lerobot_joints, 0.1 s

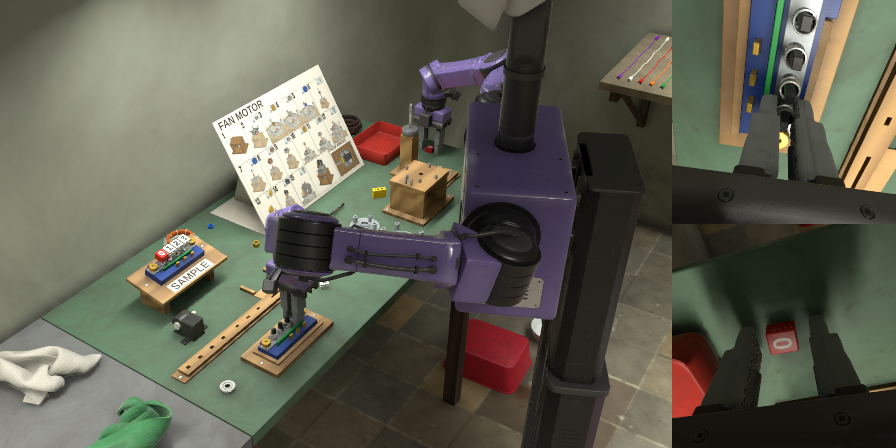R joints 93 99 54 51 90 77 45, 212 -797 839, 0 0 -100, -87 49 0, 40. L joints 102 14 57 98 -62 -70 -19, 445 16 869, 0 0 -100, 90 -44 0, 14. Torso joints 782. Base. Camera 159 1236 1916, 13 -82 -55, -99 -15 -1
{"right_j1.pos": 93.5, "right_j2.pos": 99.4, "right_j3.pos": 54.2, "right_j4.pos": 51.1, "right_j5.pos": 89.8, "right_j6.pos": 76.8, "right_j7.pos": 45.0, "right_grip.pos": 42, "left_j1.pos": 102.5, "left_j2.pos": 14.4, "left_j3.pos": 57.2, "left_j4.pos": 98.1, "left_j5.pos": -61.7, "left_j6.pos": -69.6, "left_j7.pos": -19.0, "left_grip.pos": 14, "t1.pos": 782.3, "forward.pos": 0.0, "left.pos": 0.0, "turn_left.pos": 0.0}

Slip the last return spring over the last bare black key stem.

{"right_j1.pos": 93.5, "right_j2.pos": 99.3, "right_j3.pos": 54.1, "right_j4.pos": 51.1, "right_j5.pos": 89.9, "right_j6.pos": 76.8, "right_j7.pos": 45.0, "right_grip.pos": 0, "left_j1.pos": 102.5, "left_j2.pos": 14.4, "left_j3.pos": 57.2, "left_j4.pos": 98.1, "left_j5.pos": -61.7, "left_j6.pos": -69.6, "left_j7.pos": -19.0, "left_grip.pos": 25, "t1.pos": 782.3, "forward.pos": 0.0, "left.pos": 0.0, "turn_left.pos": 0.0}
